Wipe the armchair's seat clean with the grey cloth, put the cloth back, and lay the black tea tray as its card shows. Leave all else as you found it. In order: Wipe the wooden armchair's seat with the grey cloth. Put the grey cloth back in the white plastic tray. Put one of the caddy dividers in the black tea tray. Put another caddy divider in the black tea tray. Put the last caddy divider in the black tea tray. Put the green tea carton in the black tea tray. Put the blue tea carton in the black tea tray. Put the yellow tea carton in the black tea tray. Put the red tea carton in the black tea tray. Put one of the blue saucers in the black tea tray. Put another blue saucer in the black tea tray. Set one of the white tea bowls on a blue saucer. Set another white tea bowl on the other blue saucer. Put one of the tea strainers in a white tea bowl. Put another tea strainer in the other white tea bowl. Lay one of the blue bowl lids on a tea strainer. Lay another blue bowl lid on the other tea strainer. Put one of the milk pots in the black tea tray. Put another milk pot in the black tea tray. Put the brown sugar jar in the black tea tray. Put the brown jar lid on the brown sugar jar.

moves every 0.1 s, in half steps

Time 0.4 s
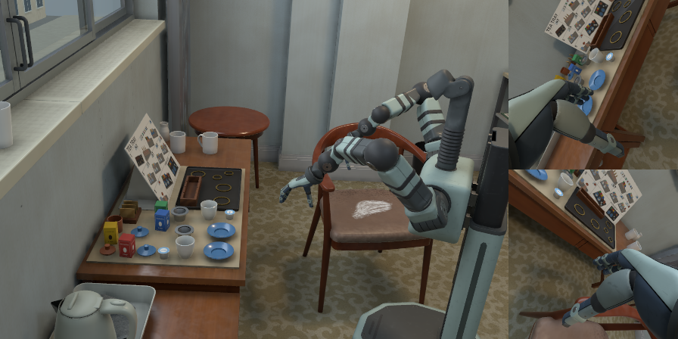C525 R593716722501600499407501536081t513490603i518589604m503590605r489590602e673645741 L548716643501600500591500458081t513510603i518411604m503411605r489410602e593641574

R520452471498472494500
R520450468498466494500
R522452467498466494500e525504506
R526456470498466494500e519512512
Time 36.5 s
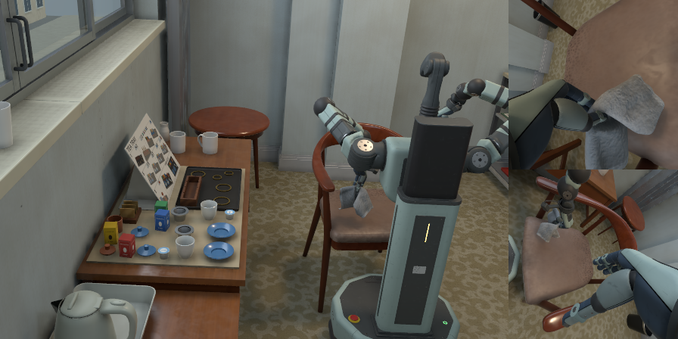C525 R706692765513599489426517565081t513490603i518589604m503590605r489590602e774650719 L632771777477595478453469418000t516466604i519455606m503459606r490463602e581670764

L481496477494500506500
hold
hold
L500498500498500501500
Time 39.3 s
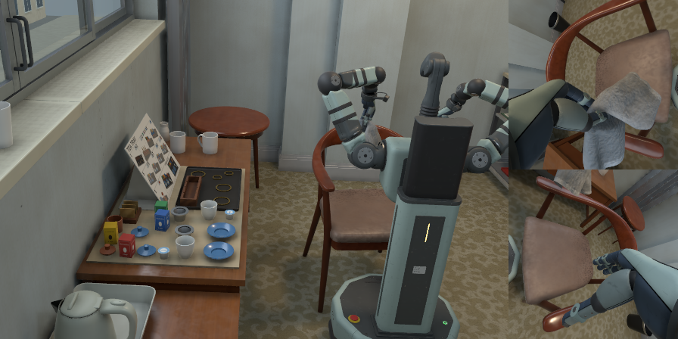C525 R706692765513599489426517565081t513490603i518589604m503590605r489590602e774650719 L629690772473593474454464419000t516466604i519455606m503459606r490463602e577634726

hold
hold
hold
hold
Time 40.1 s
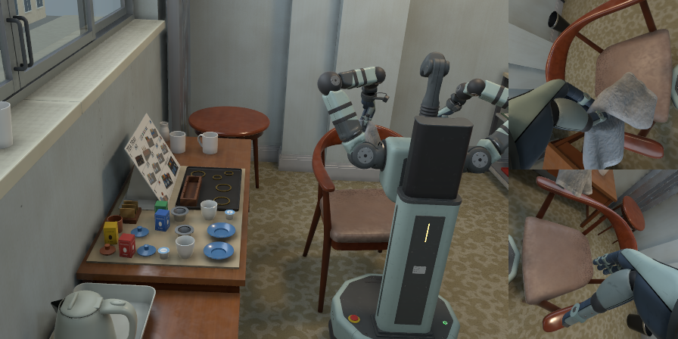C525 R706692765513599489426517565081t513490603i518589604m503590605r489590602e774650719 L629690772472593474454463419000t516466604i519455606m503459606r490463602e577634726

B499504508
B497511520
B495520536
L491500496 B493527549
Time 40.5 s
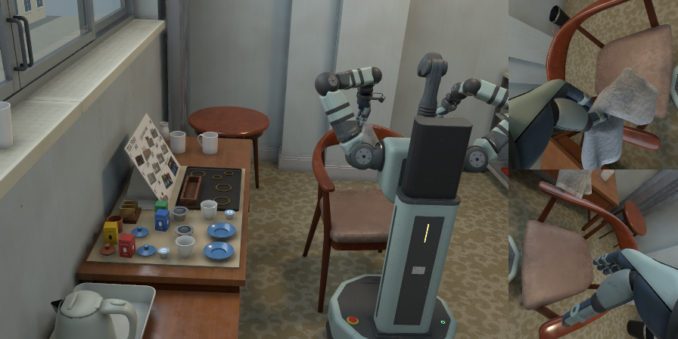C525 R699692767513599489423517561081t513490603i518589604m503590605r489590602e767650724 L621690769473592472458463417000t516466604i519455606m503459606r490463602e571634720

B491533561
B490538569
B489540574
B488541576
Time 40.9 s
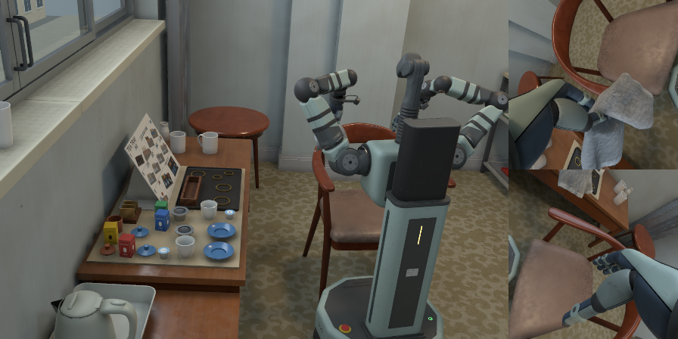C525 R666692767515599492412517545081t513490603i518589604m503590605r489590602e742650738 L589690755480593468475463410000t516466604i519455606m503459606r490463602e551634697

B488540575
B489538570
B491533562
B492528552
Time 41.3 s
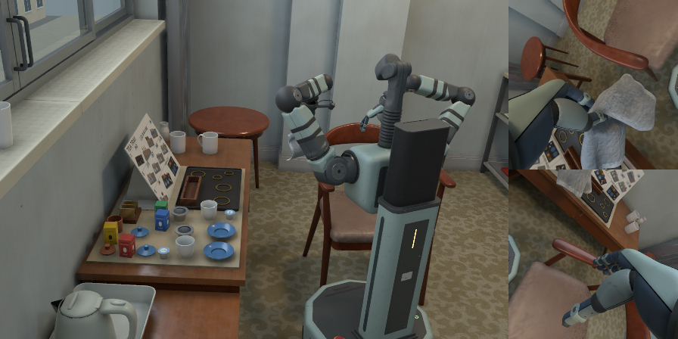C525 R632692760517598496405517526081t513490603i518589604m503590605r489590602e714650748 L560690733487593465493464407000t516466604i519455606m503459606r490463602e534634668

B495521539
B497513524
B499506511
B502505510
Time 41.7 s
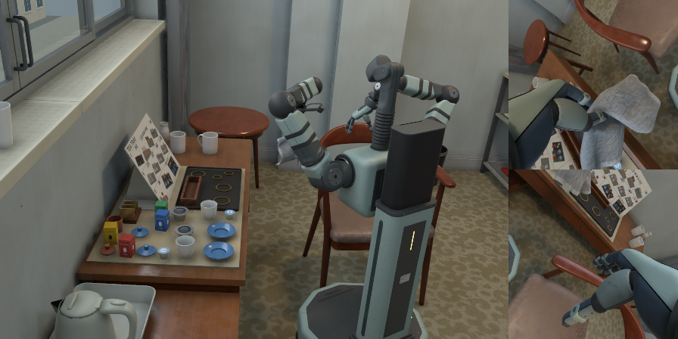C525 R620692756517598497403518518081t513490603i518589604m503590605r489590602e702650751 L549690722490593464501464407000t516466604i519455606m503459606r490463602e530634656

L504498500 B507510521
B511519537
B514527551
B517534562
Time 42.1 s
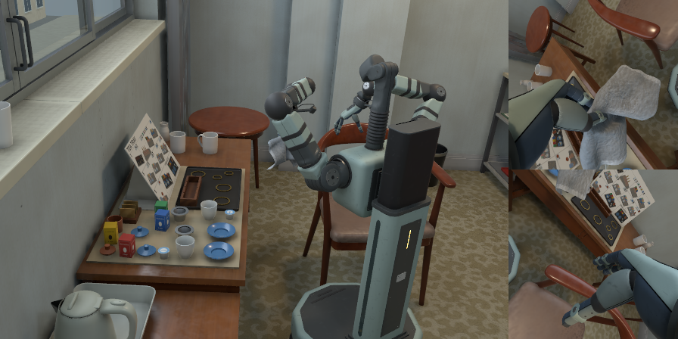C525 R604692756517599498402517509081t513490603i518589604m503590605r489590602e685649757 L537690715493592462510463408000t516466604i519454606m503459606r490463602e523634647

B519538569
B520540574
B520540575
B520539574
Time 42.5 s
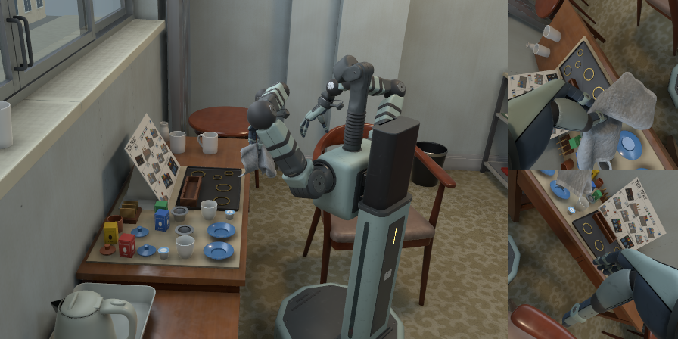C525 R572692748517598502402517491081t513490603i518589604m503590605r489590602e647650766 L513690697500593462527463411000t516466604i519454606m503459606r490463602e511634624

B518536568
B516531559
B513525548
B510518535
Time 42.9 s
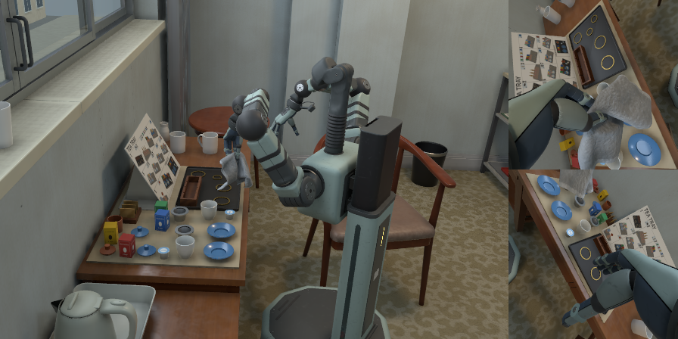C525 R538692734517598505406518471081t513490603i518589604m503590605r489590602e613650767 L491690671508593463544464418000t516466604i519454607m503459606r490463602e505634603

B506510520
hold
hold
hold
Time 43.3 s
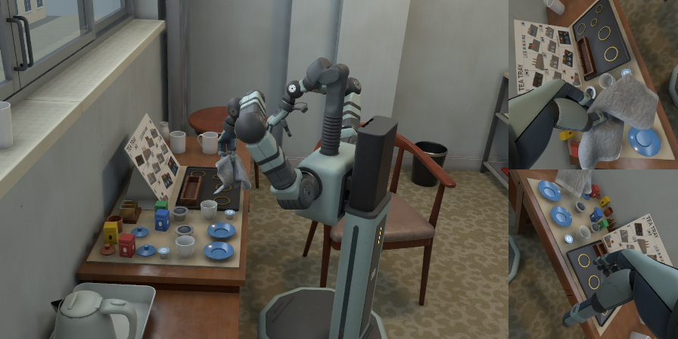C525 R533692731516598506407517468081t513490603i518589604m503590605r489590602e607650766 L489690667509593463547464420000t516466604i519454607m503459606r490463602e504634599

hold
hold
hold
hold
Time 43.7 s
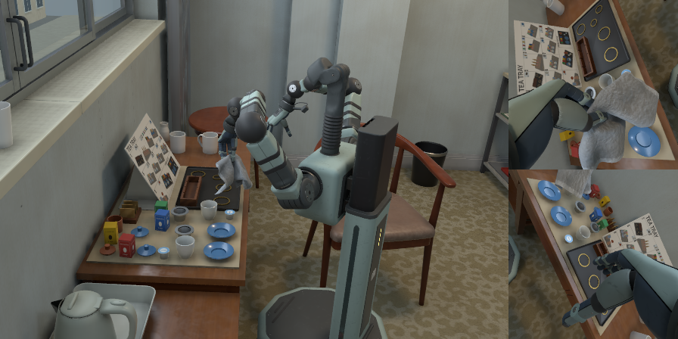C525 R533692731516599506407517468081t513490603i518589604m503590605r489590602e607650766 L489690667509593463547463420000t516466604i519454607m503459606r490463602e504634599

hold
L481500488
L456500476
L429504462
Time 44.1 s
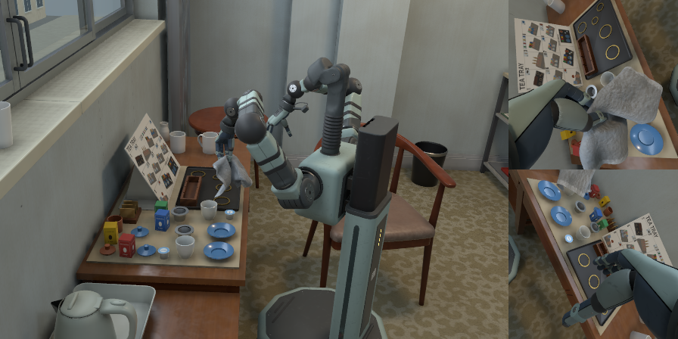C525 R533692731516599506407517468081t513490603i518589604m503590605r489590602e607650766 L485690665509593463547463420000t516466604i519454607m503459606r490463602e503635598

L415506452
L410510443
L409512439
L411516438501492502500e493514481
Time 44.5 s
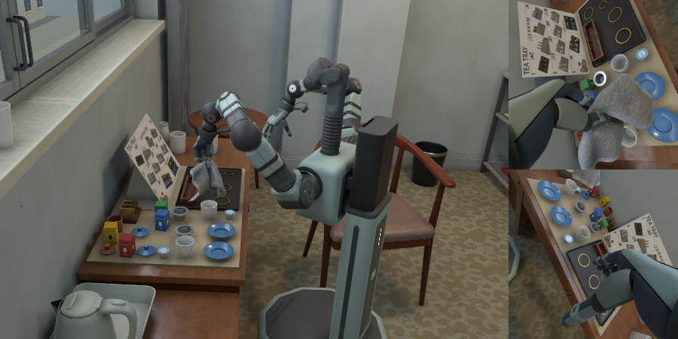C525 R533692731516599506407517468081t513490603i518589604m503590605r489590602e607650766 L468692656509593464547464419000t516466604i519454607m503459606r490463602e500639593

L413518434504484502500
L415518433505478504500
L417522429507474503500
L419526428507472503500
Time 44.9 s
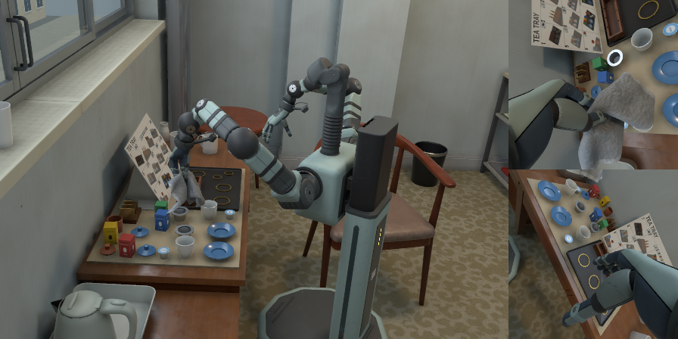C525 R533692731516599506407517468081t513490603i518589604m503590605r489590602e607650766 L448696641513594469559467426000t515466604i519454607m503459606r490463602e498643588

L423528426508468505500
L426530424507466507500
L430530423507466507500
L434532421507464507500
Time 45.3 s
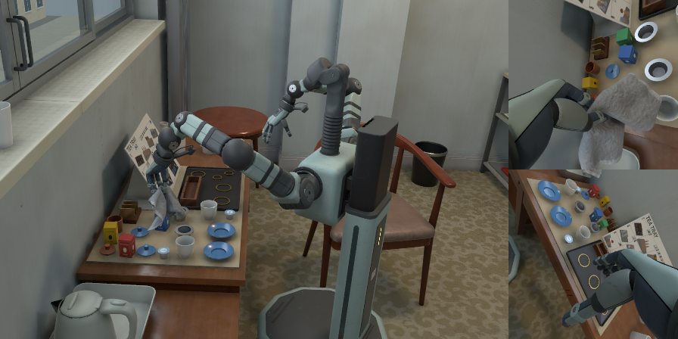C525 R533692731516599506407517468081t513490603i518589604m503590605r489590602e607650766 L432703625516596478575474440000t515466604i519454607m503459606r490463602e495650583

L436534422507464507500
L439538422508462509500
L445538424506464510500e483546473
L448540422506464510500e484548475
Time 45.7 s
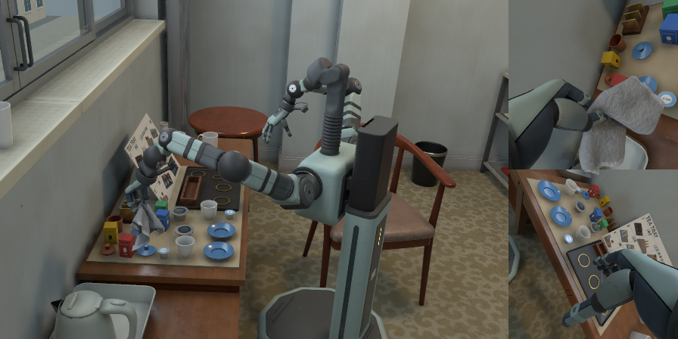C525 R533692731516599506407517468081t513490603i518589604m503590605r489590602e607650766 L418711609515598488590481461000t515466604i519454607m503459606r490463602e492658577

L450544421505464508500e489542479
L454546420505462511500
L456548419503464512500
L461552416502464511500
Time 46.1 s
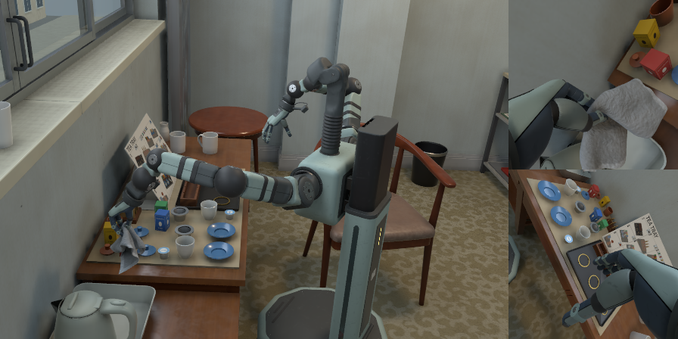C525 R533692731516599506407517468081t513490603i518589604m503590605r489590602e607650766 L408720593510599495598489485000t515466604i519454607m503459606r490463602e491666573

L466556415504466510500
L468560416502468511500
L474562417502468511500
L482564419501472509500
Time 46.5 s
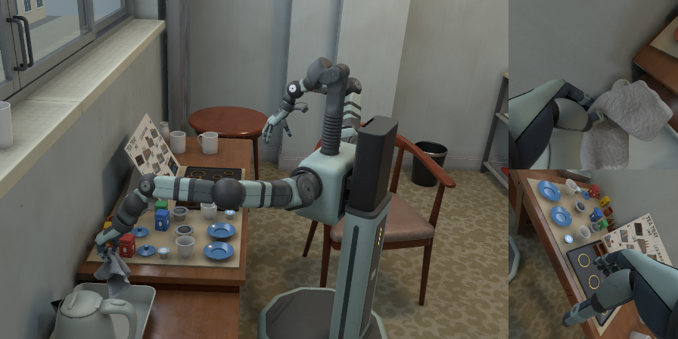C525 R533692731516598506407517468081t513490603i518589604m503590605r489590602e607650766 L400733575505600500599495509000t515466604i519454607m503459606r490463602e489674570

L490562428500476507500
L498554444500482507500
L501540464499488506500
L503520482
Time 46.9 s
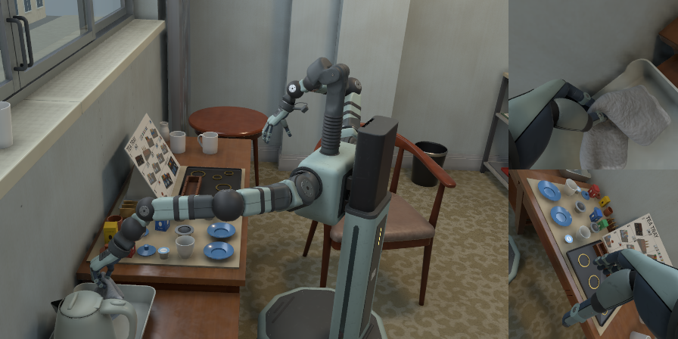C525 R533692731516598506407517468081t513490603i518589604m503590605r489590602e607650766 L399745563501600500597499523000t515466604i519454607m503459606r490463602e489681567

L502506496
hold
hold
L503496501
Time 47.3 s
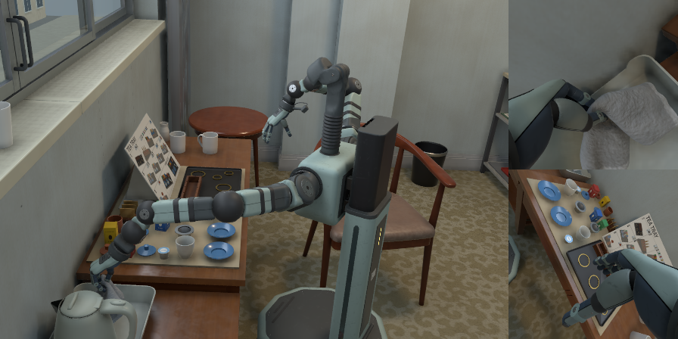C525 R533692731516598506407517468081t513490603i518589604m503590605r489590602e607650766 L399746562500600500597500523000t515466604i519454607m503459606r490463602e489681567

hold
hold
L497512499
L489532498
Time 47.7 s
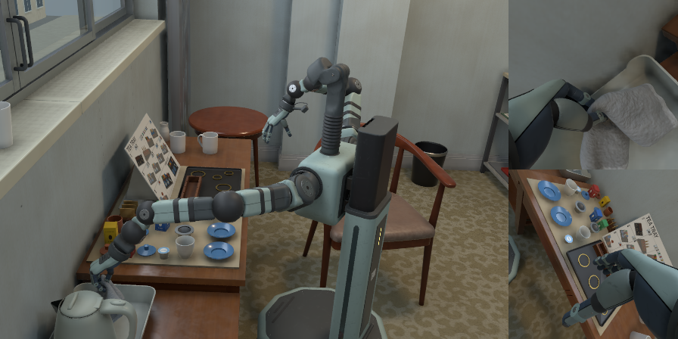C525 R533692731516599506407517468081t513490603i518589604m503590605r489590602e607650766 L398747562500600500597500523000t515466604i519454607m503459606r490463602e489681567

L483550496501498502500
L482558497
L486560497
L490556499
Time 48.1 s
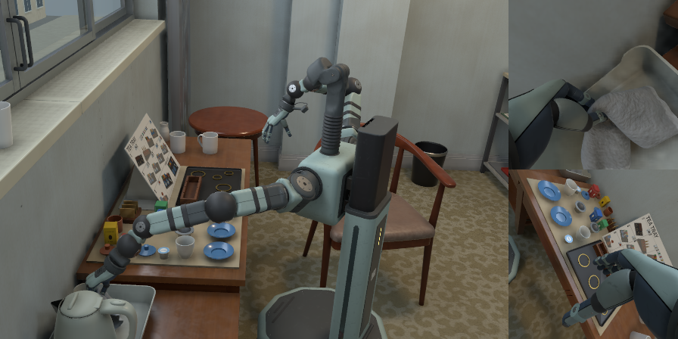C525 R533692731516598506407517468081t513490603i518589604m503590605r489590602e607650766 L394759561500600501597500524000t515466604i519454607m503459606r490463602e484685572

L494554499
L497550499499500503500
L502546499
L503540501
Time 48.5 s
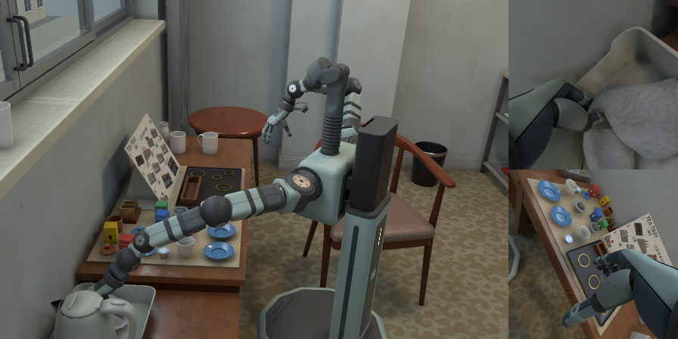C525 R533692731516598506407517468081t513490603i518589604m503590605r489590602e607650766 L394771561500600500597500524000t515466604i519454607m503459606r490462602e481691576

L503526501
hold
hold
hold
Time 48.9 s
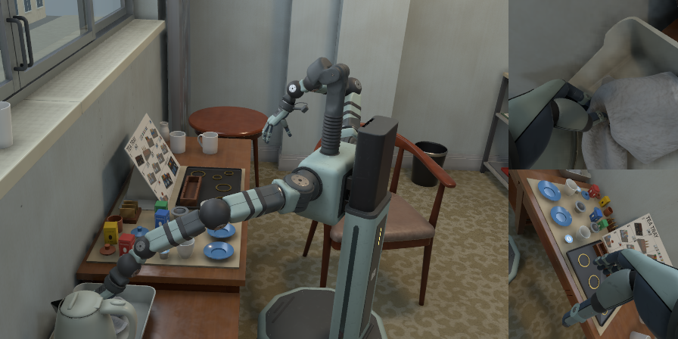C525 R533692731516598506407517468081t513490603i518589604m503590605r489590602e607650766 L394774561500600500597500524000t515466604i519454607m503459606r490462602e480693577

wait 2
L503496501
hold
L502496503
hold
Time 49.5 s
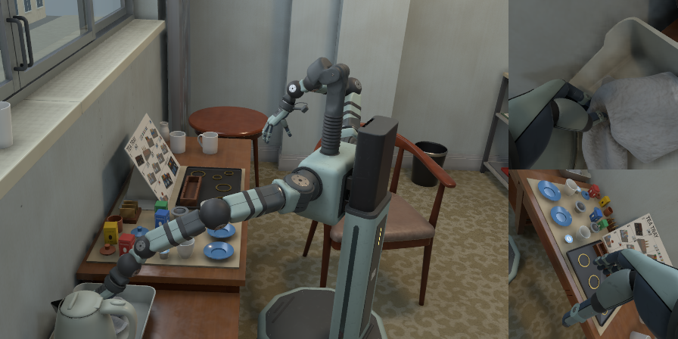C525 R533692731516598506407517468081t513490603i518589604m503590605r489590602e607650766 L394774561500600500597500524000t515466604i519454607m503459606r490462602e480693576

L503496501
hold
Lt503463476i496527486m502511493r499497500
Lt500484493i498508497m500495500r499489502
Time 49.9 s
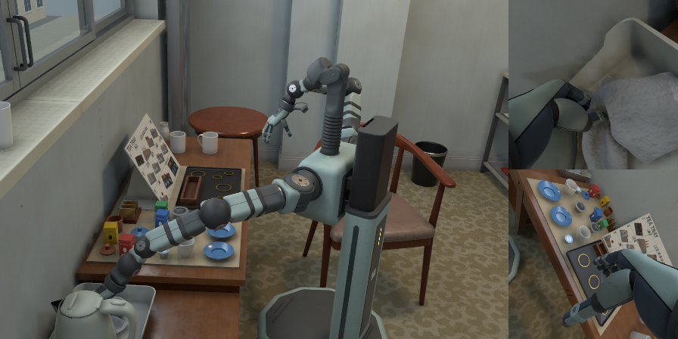C525 R533692731516598506407517468081t513490603i518589604m503590605r489590602e607650766 L394774561500600500597500524000t515466604i519454607m503459606r490462602e480693576

Lt497518501i499480501m500471501r498468502
Lt497535500i500470500m500462500r499464501
Lt498541499i499469498m502466498r500469498
Lt499527499i499477497m501481498r502484497
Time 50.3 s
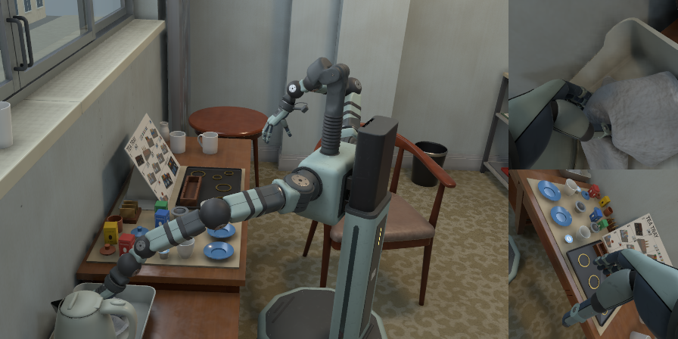C525 R533692731516598506407517468081t513490603i518589604m503590605r489590602e607650766 L394774561500600500597500524040t513485606i518434608m502430607r488431605e480693576

Lt500510499i499490498m501494499r502492498
Lr501496499
hold
hold
hold
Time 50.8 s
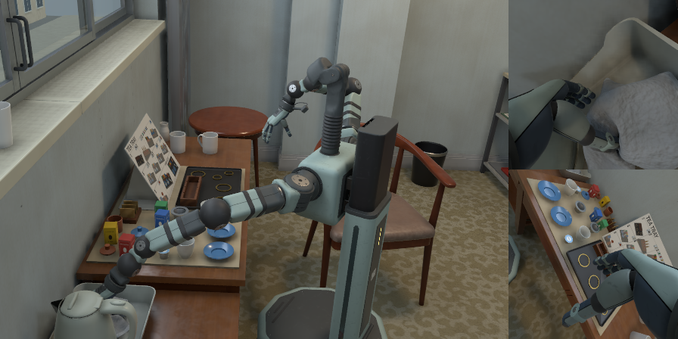C525 R533692731516598506407517468081t513490603i518589604m503590605r489590602e607650766 L394774561500600500597500524070t512502605i517419605m503419605r489419602e480693576

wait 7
L501490502
L501470502
L503450501
L503438501
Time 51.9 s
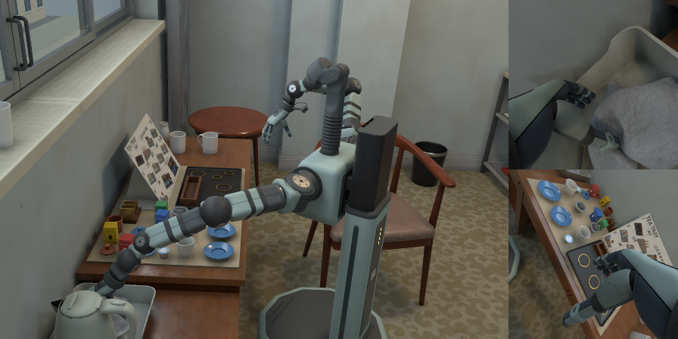C525 R533692731516598506407517468081t513490603i518589604m503590605r489590602e607650766 L394769562499600500597500524070t512502605i517419605m503419605r489419602e481690575

L503436501
L503434501
L503438501
L503442501
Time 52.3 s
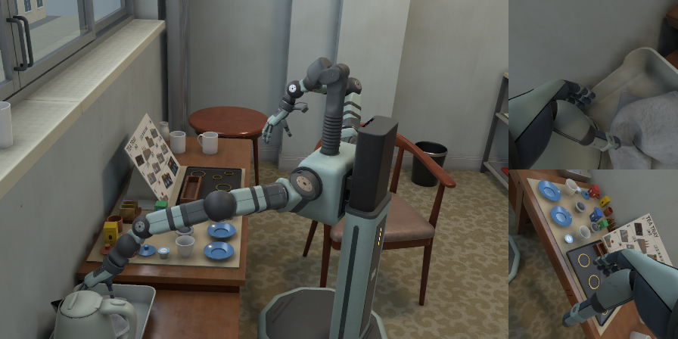C525 R533692731516598506407517468081t513490603i518589604m503590605r489590602e607650766 L394756561499600500597501524070t512502605i517419605m503419605r489419602e484684573

L503456501
L503474501
hold
L503498501
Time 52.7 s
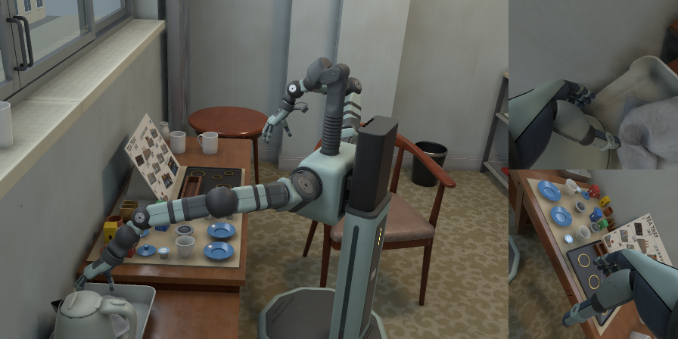C525 R533692731516598506407517468081t513490603i518589604m503590605r489590602e607650766 L394750561499600500597501524070t512502605i517419605m503419605r489419602e485681572

hold
L502498503
L502494518503504498500
L500488552510510496500
L499478595515518498500e497494507
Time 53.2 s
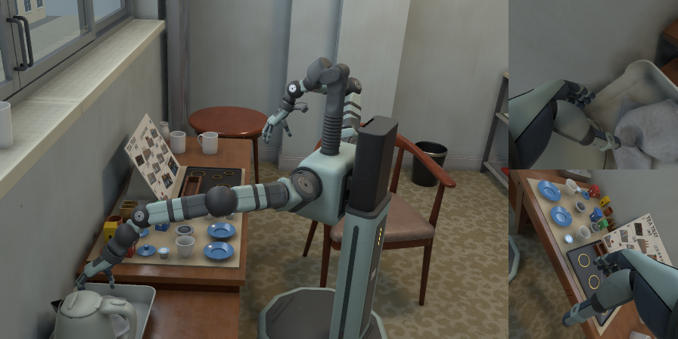C525 R533692731516598506407517468081t513490603i518589604m503590605r489590602e607650766 L394750566501600503598499521070t512502605i517419605m503419605r489419602e484681573

L503462640522528498500
L516444675527538497500
L532424704530546495500
L555404723529554494500e501468516
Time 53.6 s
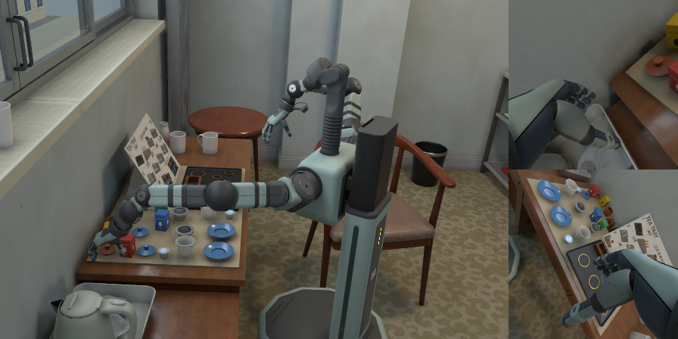C525 R533692731516598506407517468081t513490603i518589604m503590605r489590602e607650766 L396739601506598520600495495070t512502605i517419605m503419605r489419602e484676575

L586384730526564496500e500464519
L621372722522570498500e506456517
L653366701516574499500e511454514
L681372670507576503500e512454516
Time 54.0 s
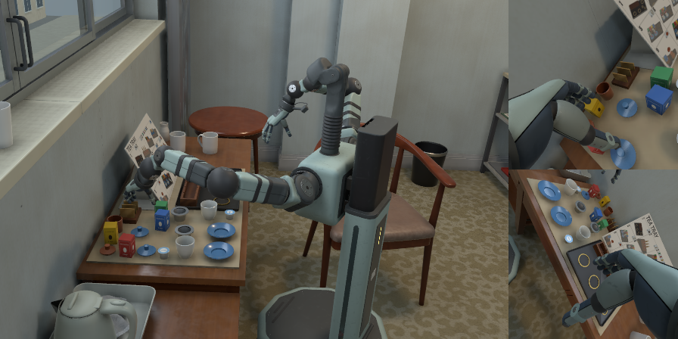C525 R533692731516598506407517468081t513490603i518589604m503590605r489590602e607650766 L420714646519594528585498448070t513502605i517419605m503419605r489419602e486667578

L698386633499576506500e515454516
L703406597491572508500e519454514
L697428560484566512500e519456512
L679450529480558517500e521460511
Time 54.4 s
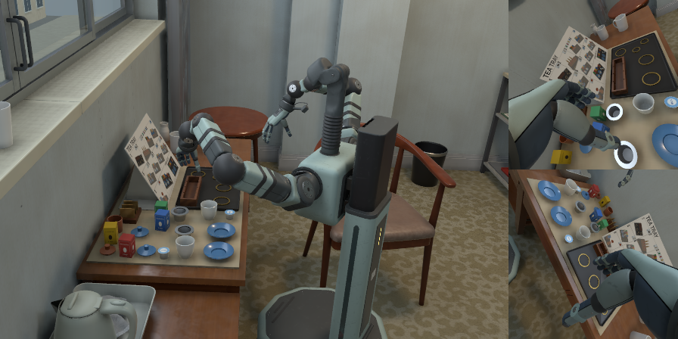C525 R533692731516598506407517468081t513490603i518589604m503590605r489590602e607650766 L460694667523597510549497413070t513502605i517419605m503419605r489419602e490658580

L654470504478550518500e521466508
L627486488478542518500e520472506
L600496482480532517500e518474505
L573502480484524512500e514480503
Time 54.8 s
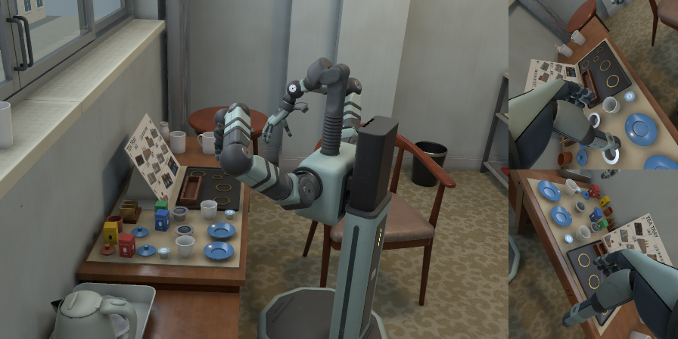C525 R533692731516599506407517468081t513490603i518589604m503590605r489590602e607650766 L487691666508599489522488403070t513502605i517419605m503419605r489419602e494651581

L549502483488516507500e509486504
L526502488493508504500
L508500495497504502500
hold
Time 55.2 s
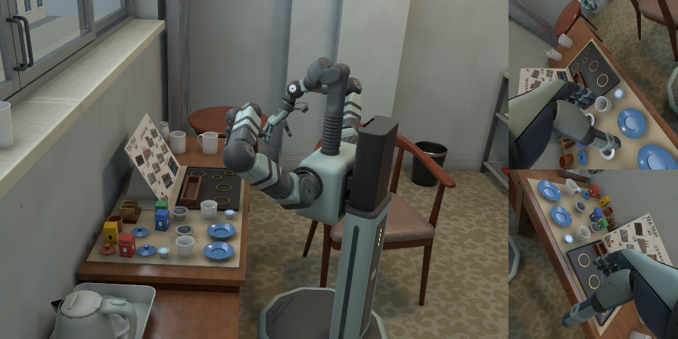C525 R533692731516599506407517468081t513490603i518589604m503590605r489590602e607650766 L494692663503598483515483403070t513502605i517419605m503419605r489419602e496649582

L502500499500500500500
L502500499
L502498499
R502492499 L502492499
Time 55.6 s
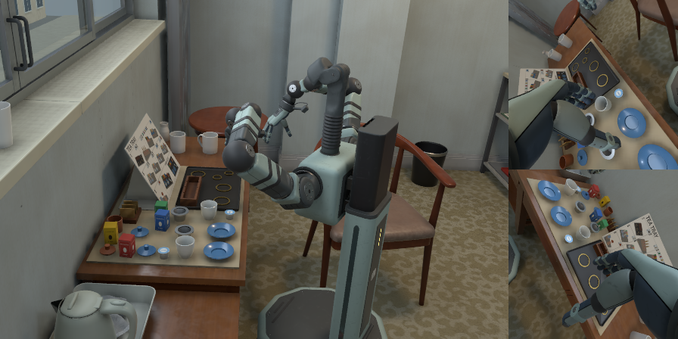C525 R533692731516599506407517468081t513490603i518589604m503590605r489590602e607650766 L493692663503598483515482403070t513502605i517419605m503419605r489419602e496649582

R502482499e500484500 L502482499e498484501
R502472499e498472501 L502472499e498472501
R502462499e498462501 L502462499e498462501
R502454499e499458498 L502454499e501458502
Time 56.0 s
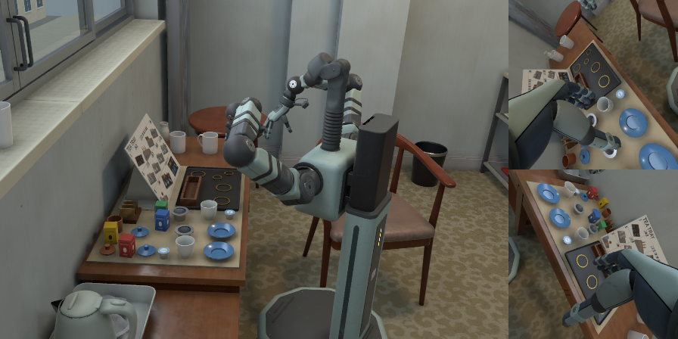C525 R533687731516599506407517468081t513490603i518589604m503590605r489590602e607645766 L493686663503598483515482403070t513502605i517419605m503419605r489419602e496644582

R502448499e500454496 L502448499e502454503
R502452499e499456498 L502452499e501456502
R502454499e499456498 L502454499e501456502
R502458499e498458501 L502458499e498458501
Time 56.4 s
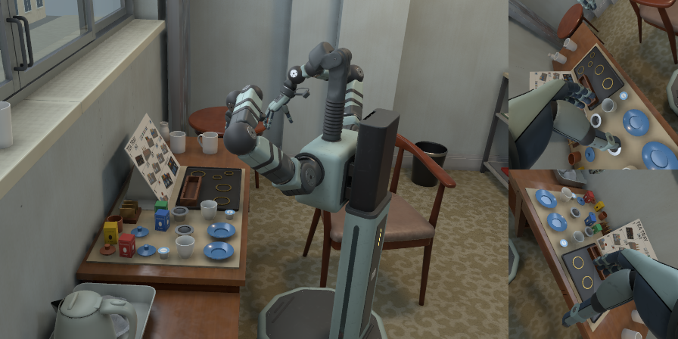C525 R533678731516599506407517468081t513490603i518589604m503590605r489590602e607635766 L493677663503598483515482403070t513502605i517419605m503419605r489419602e496635582

R502458499e498458501 L502458499e498458501
R502458499e498458501 L502456499e498456501
R502456499e500456500 L502454499e501456502
R502458499e500458500 L502456499e500456500
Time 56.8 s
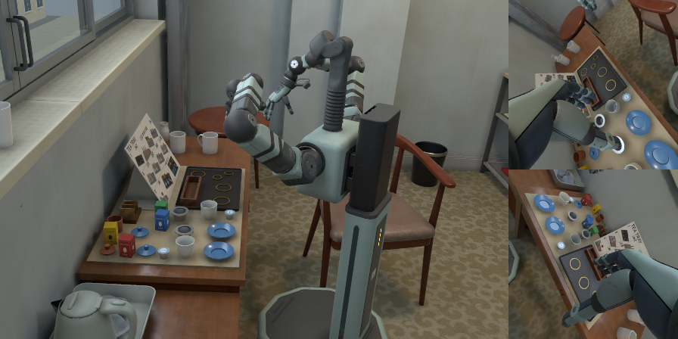C525 R533669731516599506407517468081t513490603i518589604m503590605r489590602e607626766 L493668663503598483515482403070t513502605i517419605m503419605r489419602e496626582

R502456499e500458500 L502458499e498458501
R502458499e498458501 L502460499e498458501
R502456499e498456501 L502458499e498458501
R503456498e498456501 L502456499e500456500
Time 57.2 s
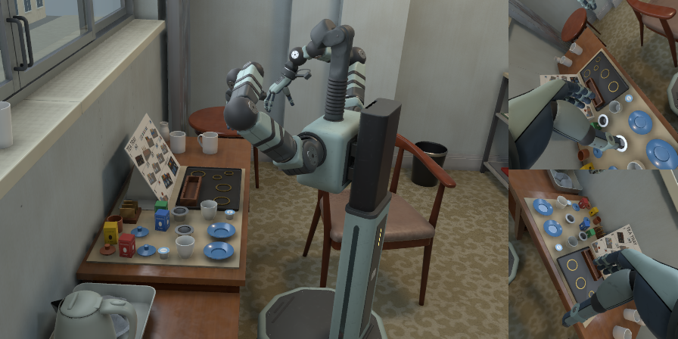C525 R533660731516599506407517468081t513490603i518589604m503590605r489590602e607617766 L493660663503598483515482403070t513502605i517419605m503419605r489419602e496617582

R503456498e498456501 L502456499e498456501
R502456499e498456501 L502454499e498456501
R502456499e499456498 L502454499e498456501
R502454499e499456498 L502454499e501456502
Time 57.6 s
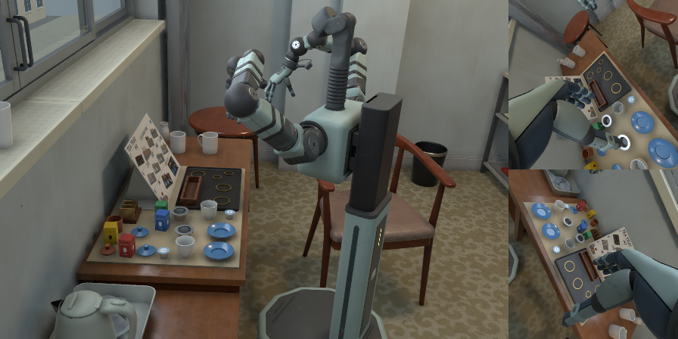C525 R533651731516599506407517468081t513490603i518589604m503590605r489590602e607608766 L493650663503598483515482403070t513502605i517419605m503419605r489419602e496608582

R502458499e498458501 L502458499e500458500
R502458499e498458501 L502458499e498458501
R502462499e498460501 L502462499e497460499
R502468499e499462503 L502468499e497462499
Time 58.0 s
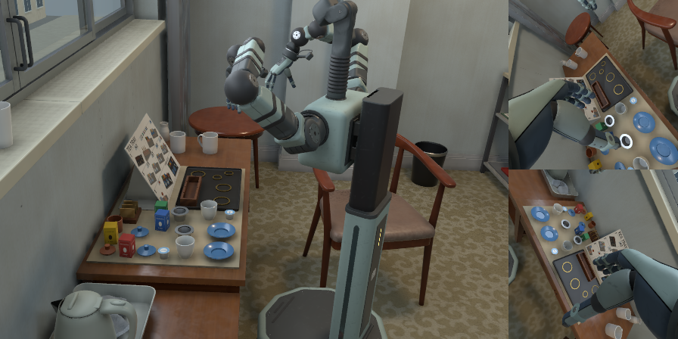C525 R533641731516599506407517468081t513490603i518589604m503590605r489590602e607599766 L493640663503598483515482403070t513502605i517419605m503419605r489419602e496599582

R502480499e498474504 L503480498e497474499
hold
R502496499 L502498499
hold
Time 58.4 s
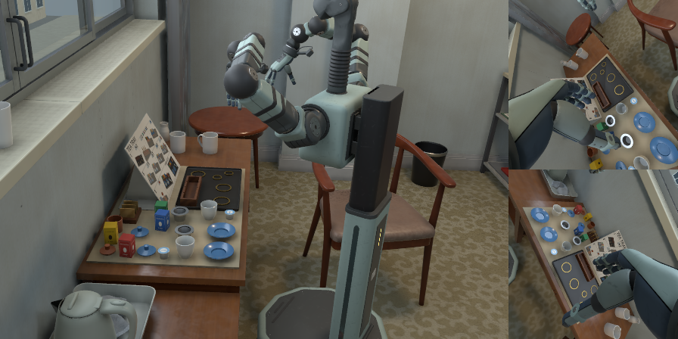C525 R533639731516598506407517468081t513490603i518589604m503590605r489590602e607596766 L493638663503598483515482403070t513502605i517419605m503419605r489419602e496596582

hold
hold
hold
B500500505
B502499513
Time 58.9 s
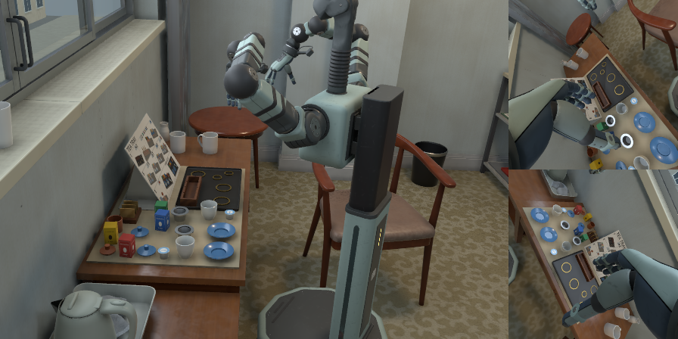C525 R533639731516599506407517468081t513490603i518589604m503590605r489590602e606596766 L493638663503598483515482403070t513502605i517419605m503419605r489419602e496596581

B504499523
B505499533
B506499543
B507498551
